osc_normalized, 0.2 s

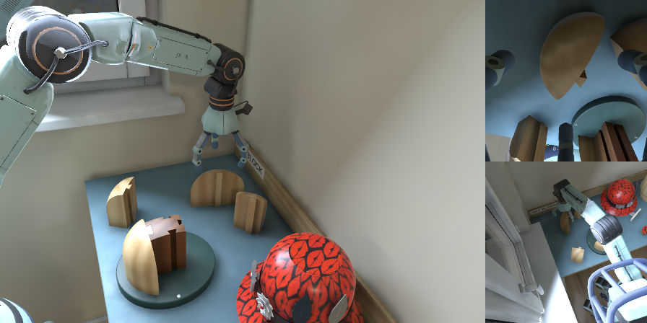R 505 -224 153, 0 -1 -100, -77 -64 0, 108, tips 0 -61 147, 54 31 147, -54 31 147. Base. Camera -171 -589 685, 75 33 -57, 45 -89 9

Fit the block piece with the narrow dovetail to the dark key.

[-0.001, 0.000, -0.176, 0.001, -0.008, 0.001, -0.21, 0.000, 0.028, 0.000, -0.034, -0.020, 0.000, 0.028, -0.016, 0.000, 0.000, 0.000, 0.000]
